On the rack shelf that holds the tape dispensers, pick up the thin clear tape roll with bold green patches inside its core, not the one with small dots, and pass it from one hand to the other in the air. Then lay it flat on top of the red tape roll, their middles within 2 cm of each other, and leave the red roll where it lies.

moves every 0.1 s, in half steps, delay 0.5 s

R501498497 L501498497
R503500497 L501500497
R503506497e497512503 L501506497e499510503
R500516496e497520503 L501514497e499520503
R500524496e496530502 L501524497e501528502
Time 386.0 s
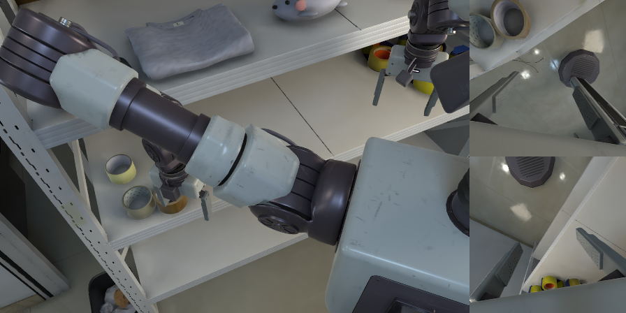C550 R587660415500600500408500538104e607558356 L458693370500600500592500461104e437568346

R501532497e496538502 L501532497e501536502
R503538497e496546502 L501540497e501544502
R501546497e497552503 L501546497e499550503
R501554497e498554505 L501552497e496556506
R501556497e497554508 L500554496e494558507
R500548496e498550505 L501548497e496552506
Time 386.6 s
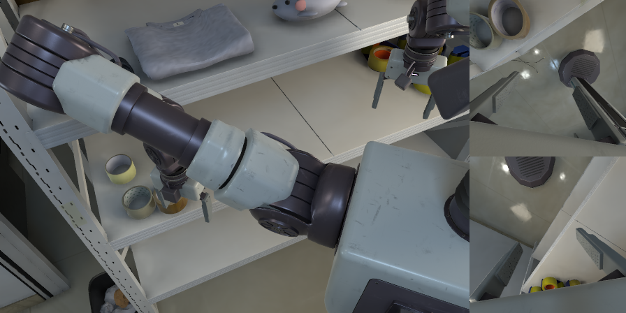C550 R587664415500600500408500538104e607563356 L458696370500600500592500461104e436572346

R500542496e497548503 L501544497e499548503
R502542495e496548502 L501542497e501546502
R503544497e496550502 L502542495e501546502
R501544497e497550503 L503544497e499548503
R501542497e497550503 L501542497e499548503
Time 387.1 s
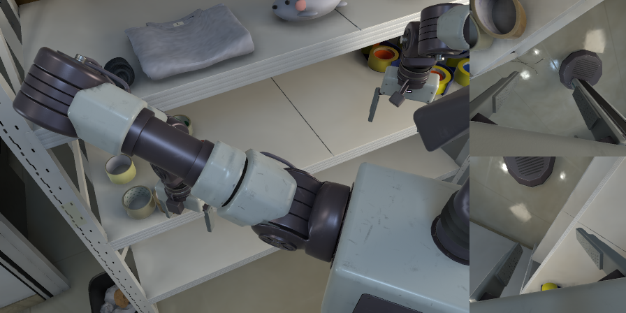C550 R587677415500600500408500538104e607575357 L458710370500600500592500462104e436585347

R501540497e496546502 L499540498e500546500
R501544497e496548502 L499542498e501546502
R500544496e496550502 L501544497e499548503
R500546496e497550503 L503546497e499550503
R501544497e497548503 L501544497e499548503
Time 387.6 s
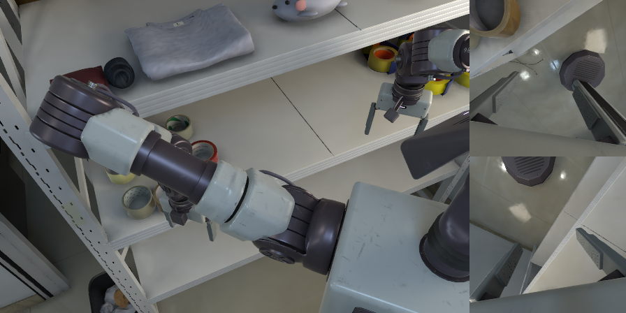C550 R587687415500600500408500538104e607586357 L458720370500600500592500461104e436596347

R503544497e497548503 L501544497e499548503
R501540497e496546502 L501540497e501544502
R501540497e496548502 L501540497e500546500
R501544497e497550503 L501542497e499548503
R501544497e497548503 L501544497e499548503
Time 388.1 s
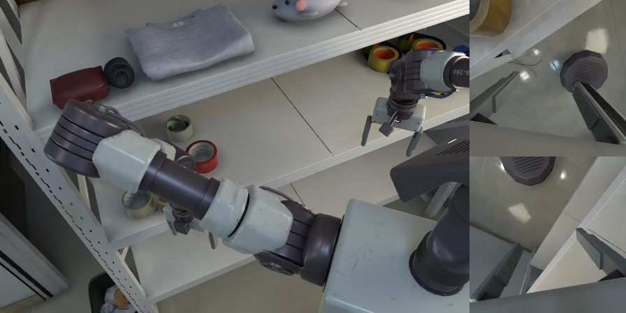C550 R587700415500600500408500538104e607597357 L458732370500600500592500461104e436607347

R501542497e496546502 L501542497e501546502
R501542497e496548502 L501542497e501546502
R500542496e499548503 L501542497e501546502
R500540496e498548501 L501542497e501546502
R503544497e496550502 L501544497e501548502
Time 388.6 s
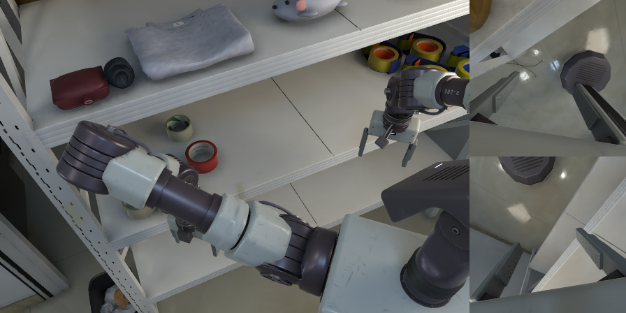C550 R587711415500600500408500538104e607608357 L458743370500600500592500461104e436618347

R503546497e496550502 L501546497e499550503
R501546497e497550503 L501544497e499550503
R499544498e497548503 L501542497e498548501
R501542497e497548503 L501542497e499546503
R501540497e498546501 L501542497e501544502
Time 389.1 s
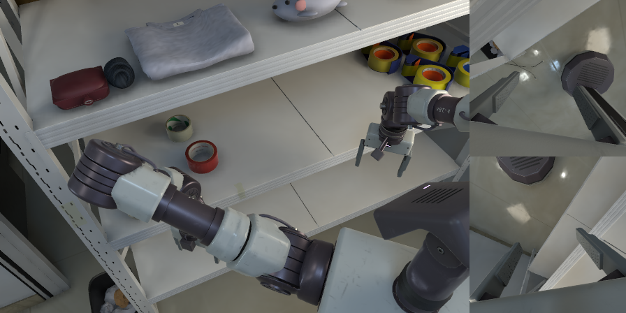C550 R587720415500600500408500538104e607619356 L458753370500600500592500461104e436629347

R501542497e498548501 L501542497e501546502
R501538497e497546499 L499538498e502542499
R501532497e497542497 L499532498e503536497
R501522497e497532499 L502522499e503528497
R501514497e498522501 L502514499e500520500
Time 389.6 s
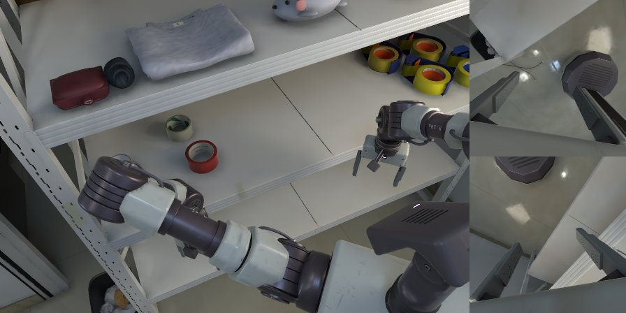C550 R587731415500600500408500538104e607630357 L458764370500600500592500461104e436640347

L501506497
hold
hold
hold
R493498499500504504500 L510476504500500496460
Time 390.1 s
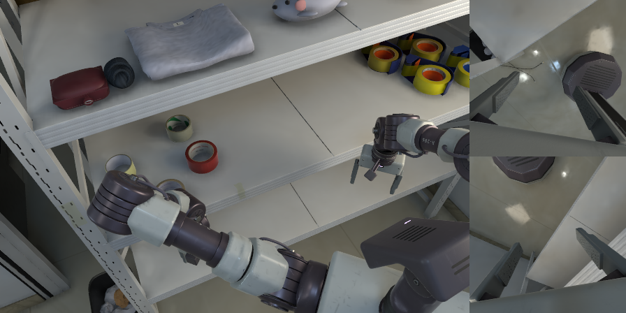C550 R587740415500600500408500538104e607639356 L458772370500600500592500461104e437648346

R484496498500508511500 L521448513500502489460
R475492498498514516500 L530418524500502485460
R471490497497516519500 L534402534501504482460
R465488500497518519500 L531396548506504482460
R463488500498518520500 L525396559510506483460
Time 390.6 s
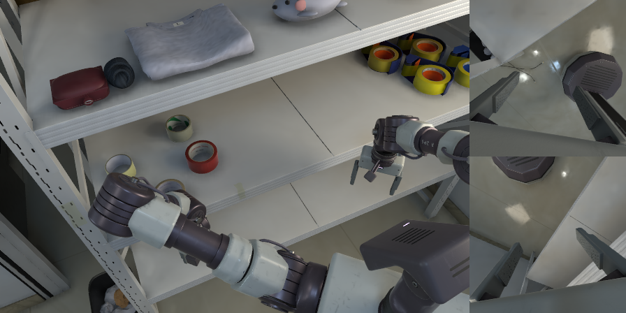C550 R586740415499600499408499540104e607639356 L459770371502600500592498461102e437647345

R465488500497516519500 L516402569515506485460e502492454
R469488498497516519500 L507406579518504486460e478522457
R469488498497516519500 L498416588521502487460e475530476
R468488501497516519500 L488424594521500487460
R470488502496514517500 L477434601522498491462
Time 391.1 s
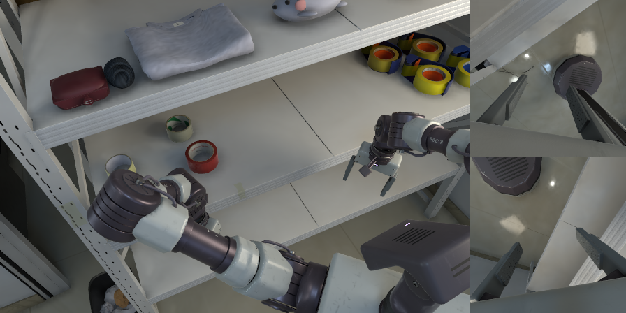C550 R579738415485599499415487551104e614641357 L466749380514599502590488458065e444634334

R470486502496514517500 L471442606522498491500
R470486500497514519500 L465452608523496492500
R470486500495516519500 L461458608523496492500
R470486502494516518500 L459464609524494494500
R470486502494514518500 L459470609522494495500
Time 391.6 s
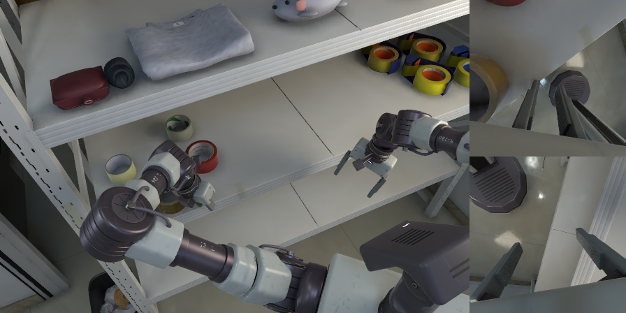C550 R571735416470595499425477562104e620644358 L464729402525595518588485455020e441637329

R468486502496514517500 L459476613521494498500
R471486504495516519500 L459482613517494499500
R468486502495516519500 L460486615515492500500
R469486504494516518500 L461488614516490502500
R467488503493516518500 L461488614516488506500
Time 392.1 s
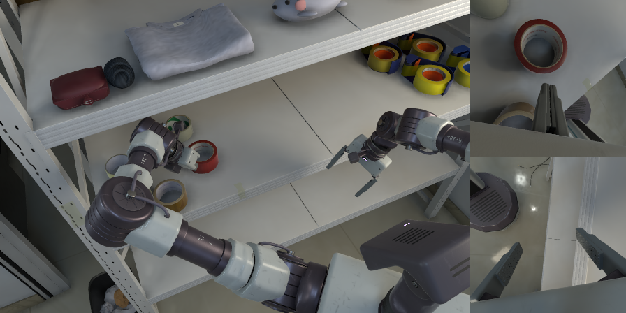C550 R564732417456590500438469572104e626647359 L455719430530589535589488455000e439642340

R467488505493516518500 L460488606512488508500
R476490504495514515500 L468486588510490509500
R484492503497510512500 L477488564508492508500
R490494498 L488492533
hold
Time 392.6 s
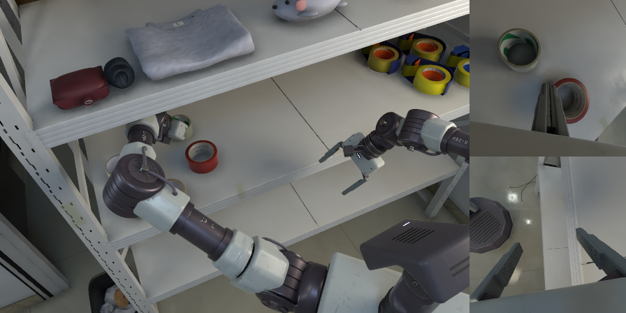C550 R556729418443582503454465581104e631653361 L445716458527584548591494460000e442648359

hold
hold
hold
R502500499 L503498497501500502500
L503500497
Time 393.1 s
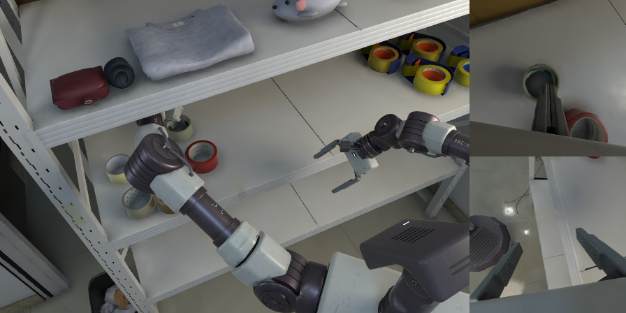C550 R552728419436577505463464585104e634656361 L440714472521583553593499464000e448650371

R494498500499504503500 L504520505
R486496502497508508500 L507542512500498500500
R480498504494510511500 L511558517
R479498507495512513500 L515558515
R480496504497512512500 L524550511
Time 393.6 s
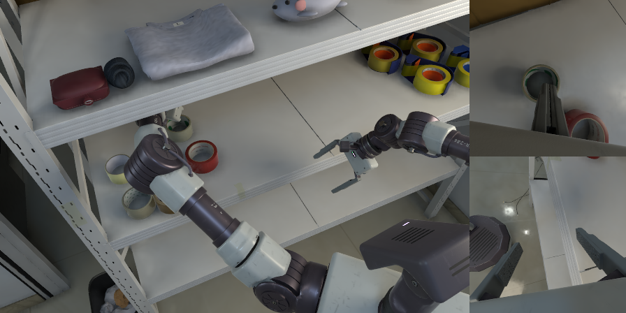C550 R552728420436577505463464585104e634656362 L440714472520582553593500464000e448650370

R482494503496510510500 L535538505e504512516
R484494503496508510500 L553520497
R486496504497508508500 L566506492
R487496501497508508500 L575498488
R487496501497508508500 L574496484
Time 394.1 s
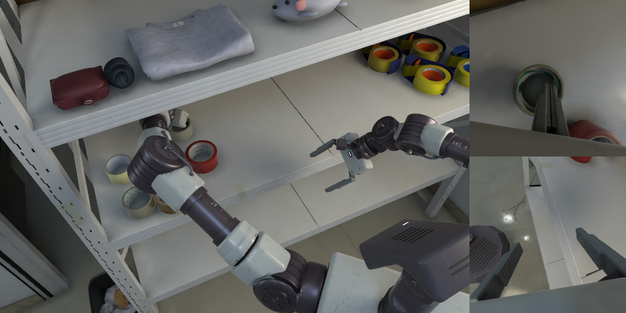C550 R546727421430571508474464590104e635661363 L444728477520583553594500465000e447656375

R486498502497508508500 L573496482
R486496504497508508500 L573498478
R484496504497508508500 L574498475
R486496504496508510500 L573498471e513482499
R484496503496508510500 L570498470
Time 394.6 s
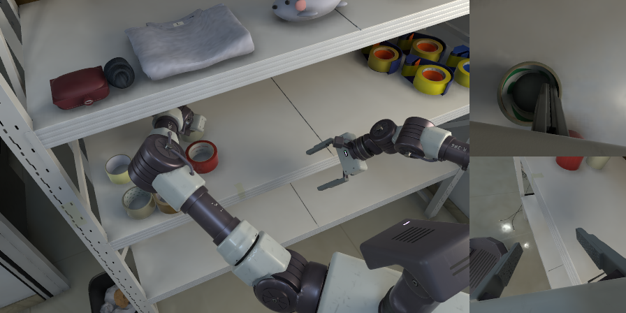C550 R543727423426567510482466592104e636664364 L459730475519582553594500465000e448653374

R486496504496510510500 L568498467
R484494504496510510500 L569498462
R484496504495510509500 L567498459
R484494504495508509500 L566498457
R484496504496508510500 L565498453
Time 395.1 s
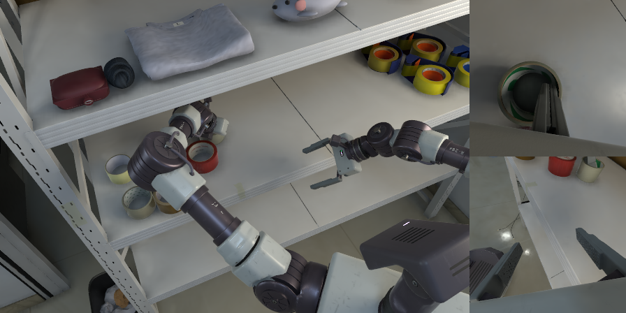C550 R539727424422562513491468594104e637669365 L476730470519582553594500465000e450649372

R484496504496510510500 L563498449
R484496504496510510500 L562498446e514478498
R484494504498510510500 L560498442
R484494504495510509500 L557498439
R486496504495510509500 L555498440
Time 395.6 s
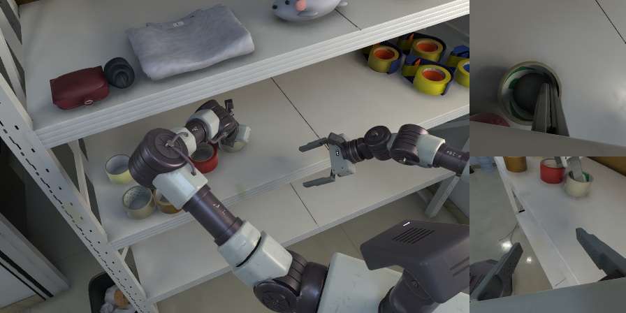C550 R535726426418555517502473596104e637673366 L494730459519582553594500465000e451645370

R486496504495508509500 L549496442
R490496502497506508500 L531488456
R492496501499506507500 L513474475
R488496503497508508500 L496452486
R484494504496510510500 L484434487502500499540
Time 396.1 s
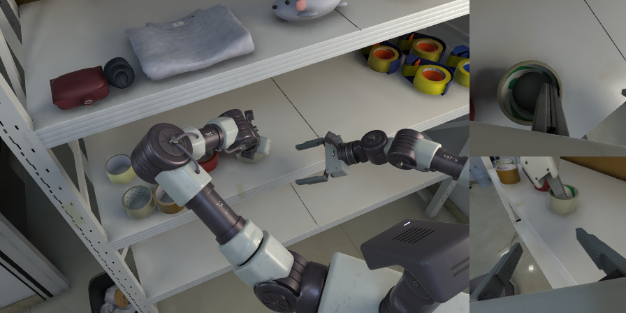C550 R531725428416550522511477597104e637677367 L506730446520582553594500465000e454640369

R475492508491514515500 L475418482509500501540
R470490511489520520500 L471412473517500499540e469486422
R464488513486524523500 L469420468519500499537
R462490514487524525500 L467432468518498497500
R468490511488520523500 L472452475512498497500
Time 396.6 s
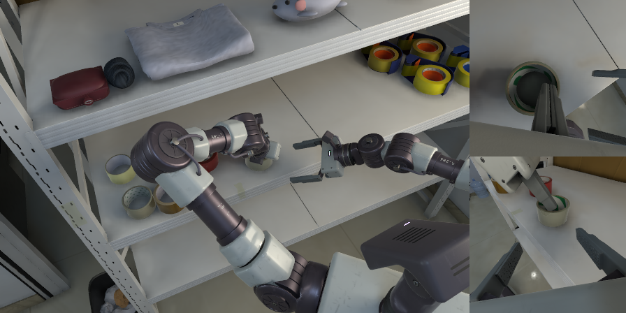C550 R527724429414544526520482596104e636681368 L508720440520582554594500465004e454635363

R479492511492516517500 L480470484507498497500
R492494506495510509500 L490484491
hold
R501496497
hold
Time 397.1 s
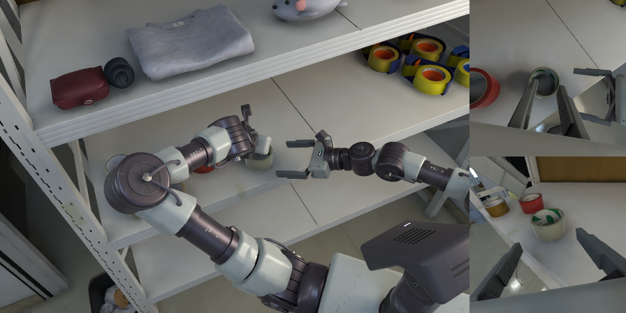C550 R519723433413533537538496593104e633691369 L501705433521574564594503466044e445635344

hold
hold
hold
R500496496 L500496496
R500496494 L502494495
hold
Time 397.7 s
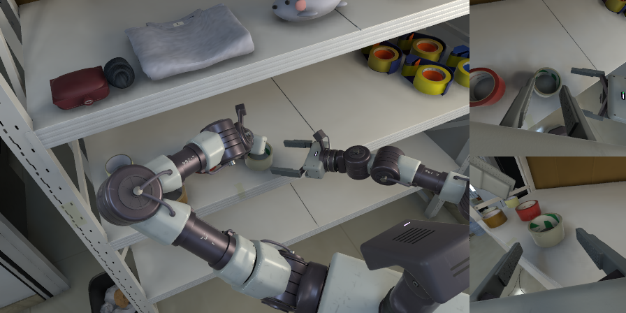C550 R518722434413530540542500591104e632693369 L500703433521573565594502467045e444635341

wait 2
R482506503
R461514510
R442520516500502500500
R439520521
R445518519
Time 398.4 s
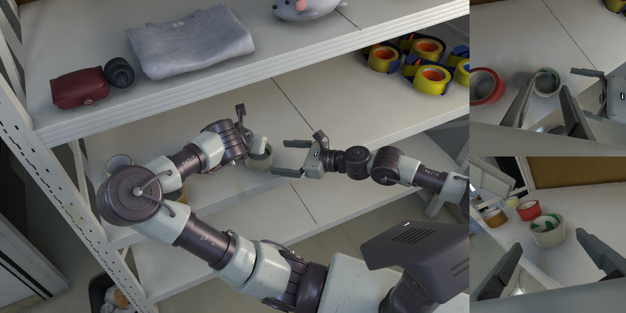C550 R518722433413530540542500591104e633693369 L500702432521573565594502467045e444635341

R453516518
R463512516
R472510512500500500460 L501498497
R483504507500500500460
R493500503501502502460
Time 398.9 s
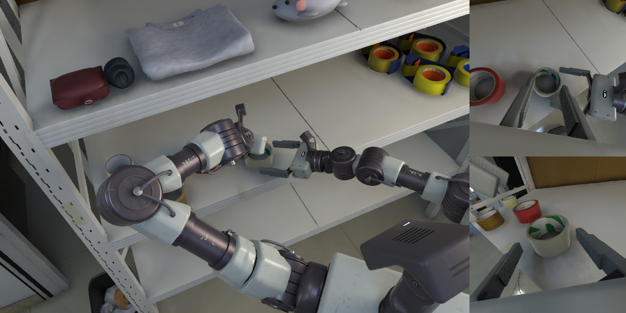C550 R507726438414530540542500591104e619696372 L500703433521573565594502467045e444635341

R499498498503502501460
R500498496502500499460
R501498497500500500490
R501498497500500500490
R501498497500500500490
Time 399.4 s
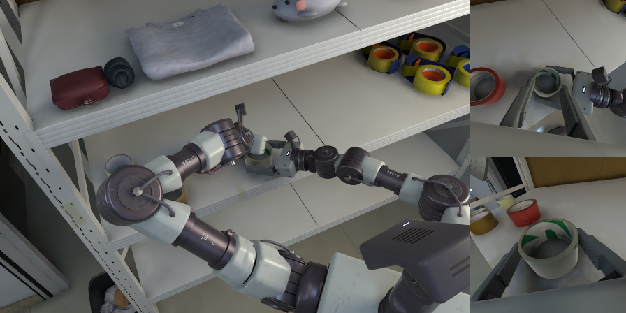C550 R499729441414530540542500591092e610698373 L500703433521573565594502467045e444635341

hold
hold
hold
R503474497 L498496496
R506446493 L494494496502500499500
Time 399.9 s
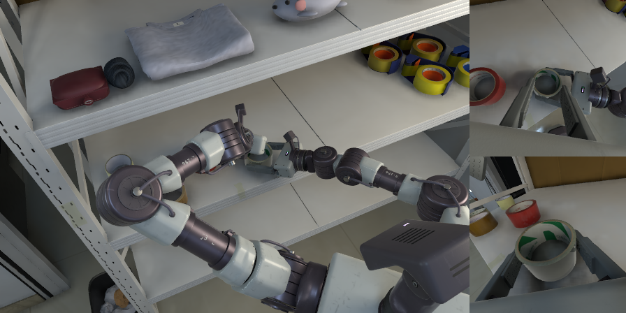C550 R499729441414530541543500591086e610698373 L500703433521573565594502467045e444635341

R511418480501496502500 L489488494504500498500
R514410466500492504500 L483484492504500498500
R507420460500490504500 L479482491506500498500
R495442458501488502500 L482484493
R490470472 L487490495
hold
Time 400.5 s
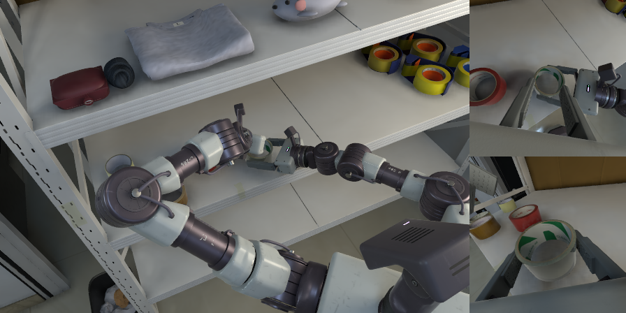C550 R500718439413529540541500591086e612693373 L498701432522572566594502467045e443636339

hold
L503498497
hold
hold
L505512511502500499500
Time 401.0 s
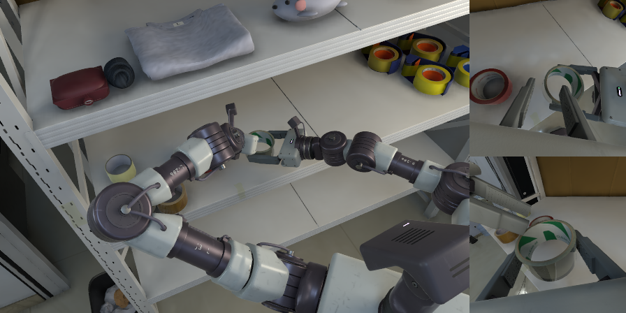C550 R499708433410529534536500593086e616686372 L495699431523570568594502467045e440639335

L509528527
L513538536
L514536533
L514530527
L509522520500500500460
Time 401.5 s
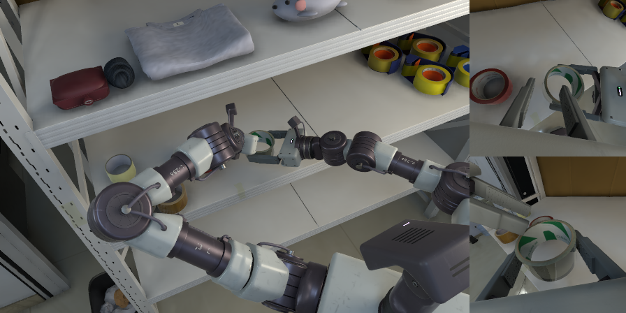C550 R499708433410528534536500593086e616686372 L495700432522570568594502467045e440639336

L505512513502500499460
L504504505502500499460
L502500499500500500465
hold
hold
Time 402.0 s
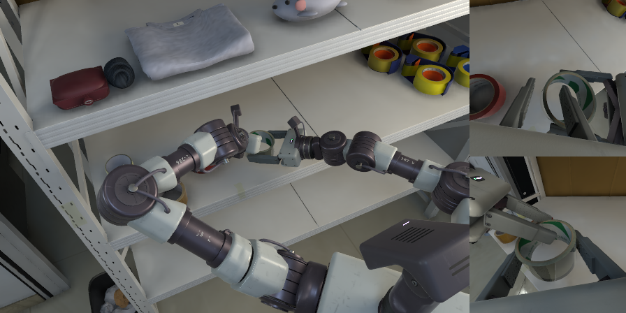C550 R499708433410528534536501593086e616686372 L498709441523570568594502467039e441642347

L501496497
hold
hold
hold
R501500497500504500518
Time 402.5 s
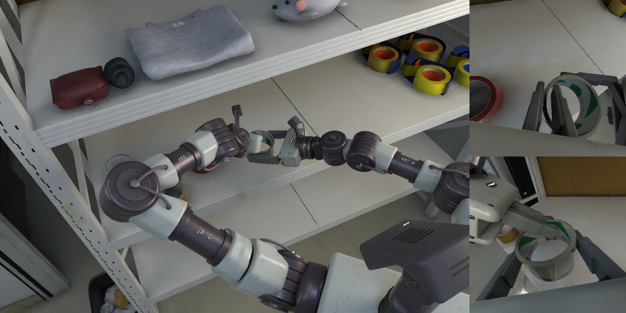C550 R499708433410528533535501594086e616686372 L498709441523570567594501466013e441643349

hold
hold
hold
hold
hold
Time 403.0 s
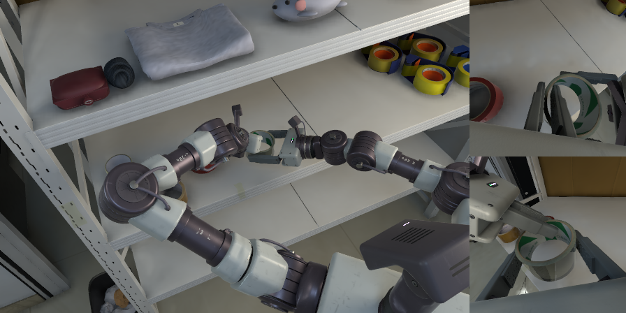C550 R499708433410528533535501594091e616686372 L498709441523570568594501466012e440643348

R510494493
R531488487
R552480480
R567476474e566480487
R576474470 L497498499
R586472466 L489500500
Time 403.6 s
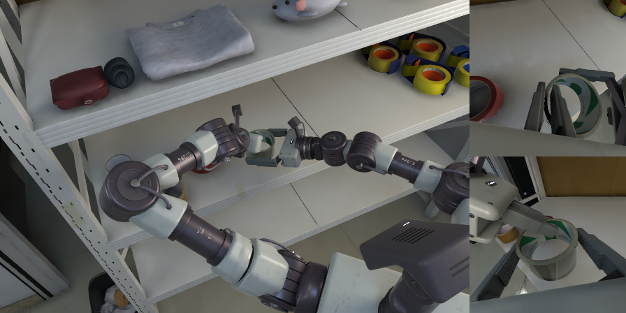C550 R499709433410528534536501593104e617686372 L498709441523570568594501467012e441643349

R586472466 L469502504500498500500
R579474467 L441508510500494500500e477526486
R563478474 L416510516500492500500e474530479
R546484481 L397510519500490500500e475530476
R529490488 L390506518500490500500e478526474
